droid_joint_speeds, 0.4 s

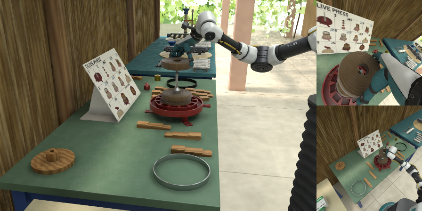R joints 29 57 98 24 -99 67, 475 -591 255, 14 3 -99, 36 -93 3, 96, tips 16 -25 117, 22 122 114, 4 114 122, -12 112 119, -28 109 99. Torso joints 303. Base. Camera 915 690 560, -23 -90 -36, -97 25 0

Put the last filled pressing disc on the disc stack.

[-0.34, -0.12, -0.07, -0.15, 0.33, 0.15, 0.00, 0.000, 0.000, 0.000, 0.000, 0.000, 0.000, 0.000, 0.000, 0.000, 0.000, 0.000, 0.000, 0.000, 0.000, 0.000, 0.000, 0.000, 0.000, 0.000]
